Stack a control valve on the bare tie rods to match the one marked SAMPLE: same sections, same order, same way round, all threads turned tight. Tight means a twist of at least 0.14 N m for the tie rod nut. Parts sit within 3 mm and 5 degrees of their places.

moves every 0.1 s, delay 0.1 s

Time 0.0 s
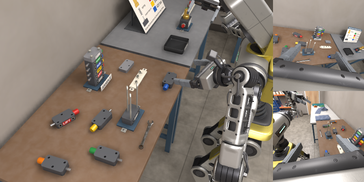C544 R573658539457536417410481539110e633699594 L541651430435543562565490575110e571686355

hold
B499500503
B498500509
B496500519
B493500528
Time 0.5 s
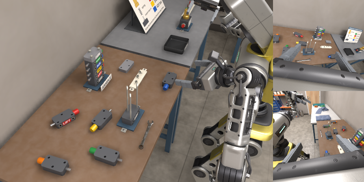C544 R572658538459536416409481537110e632699593 L543651428434543561564490576110e572686354

R500500499 B490500537
L501500499 B488499545
B487499553
B486499560
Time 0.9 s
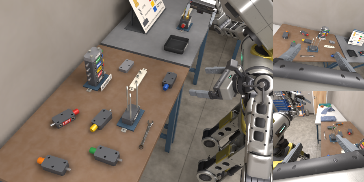C544 R568658528469536412405481525110e622699591 L553651416427543552554490584110e589686347

B484499565
L501500499 B483499570
R500500500 B482499574
B481499577
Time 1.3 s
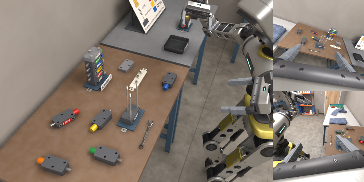C544 R564658512488536408402481505110e604699585 L573651398417543536535490593110e621686339

B480499578
B480498579
B481498578
R500500500 B482499576
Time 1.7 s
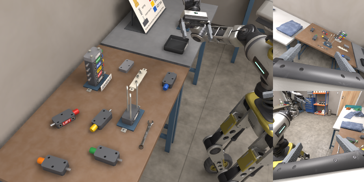C544 R564658491511536408404481481110e586699572 L600651384411543515512490599110e661687338

B482499573
B483499570
B484499565
B485499559
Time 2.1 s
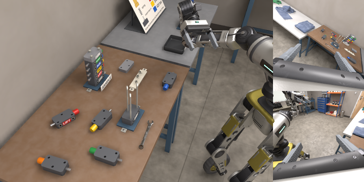C544 R568658473532536412410481460110e571699557 L628650376410543495489490599110e698687346

L499500500 B487499552
R500500501 B489500545
R499500501 B491500536
B493500528
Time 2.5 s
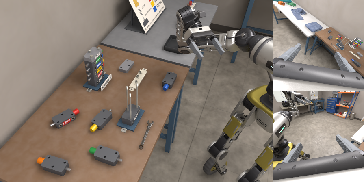C544 R574658462545536418417481447110e563699544 L647650375412543481474490596110e723686357

L499500500 B496500519
B498500509
R499500501 L498500500 B502500498
B511500487
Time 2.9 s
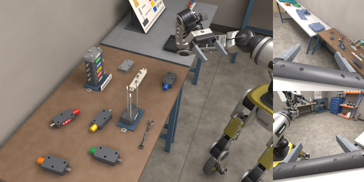C544 R575658459548536420420481443110e560699539 L653650375413543477470490595110e732686362

B522499475
B532499464
B541498453
B549498444
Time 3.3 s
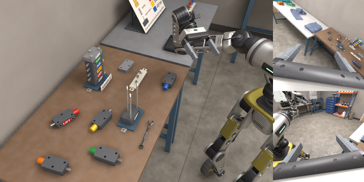C544 R565658461541536416415481450110e558699541 L635650371411543484478490597110e716686352

L498500500 B556497436
R499501500 B560496430
B563495427
R500500502 L499500501 B564496426
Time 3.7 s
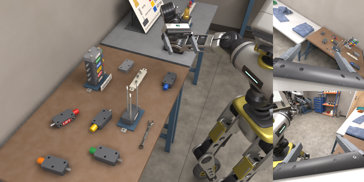C544 R543658469523536410407481469110e553699549 L592651367410543503499490600110e671686333

B564496426
B561496429
B557496434
B551497440
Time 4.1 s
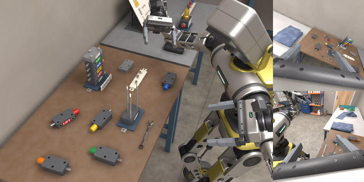C544 R521658483502536407402481490110e548699559 L546651372413543523521490597110e614686321

B544498449
R501499499 B536498459
B526499470
L502499500 B515500481
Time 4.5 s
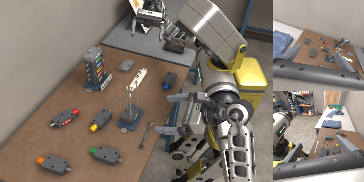C544 R508658495489536408402481505110e546699566 L516651382417543536535490593110e573686322

L503499499 B505500493
R501500499 L503500498
L502500499
hold
